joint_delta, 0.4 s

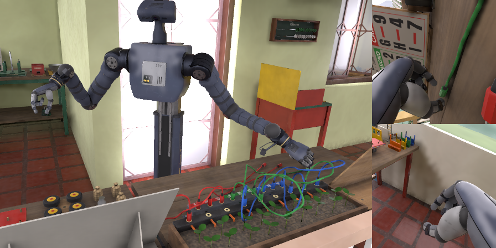R joints -11 37 32 140 31 -89 51, 419 -413 214, 36 16 -92, 74 -65 17, 15, tips 15 25 124, 15 68 126, 6 43 74, -10 40 66, -21 39 59. L joints -37 22 55 100 -1 -44 -6, 134 757 25, -36 63 -69, -83 -56 -7, 15, tips 15 -26 124, 15 -68 125, 7 -44 75, -10 -40 66, -22 -39 59. Torso joints 719. Base. Camera 1451 557 611, -91 -26 -32, -29 96 4

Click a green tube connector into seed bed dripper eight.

R502501496503497497503499t500500500i500500500m500500500r500500499l500500500 L518492489466479530504499t500500500i500499500m500500500r500500500l500500500 B500500500
